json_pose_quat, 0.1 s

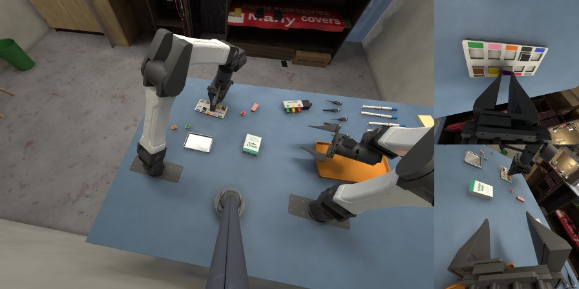R 272 -211 910, 34 87 -35, 78 -6 62, 75. L 406 168 826, 15 22 -96, 13 96 24, 18. Camera -98 17 1426, 45 12 -88, 26 -97 0
{"right": {"position": [0.272, -0.211, 0.910], "rotation": [0.134, -0.470, -0.673, -0.555], "gripper": 0.075}, "left": {"position": [0.406, 0.168, 0.826], "rotation": [0.069, 0.074, 0.988, 0.114], "gripper": 0.018}}

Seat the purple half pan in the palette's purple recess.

{"left": {"position": [0.405, 0.169, 0.826], "rotation": [0.096, 0.069, 0.989, 0.091], "gripper": 0.017}}
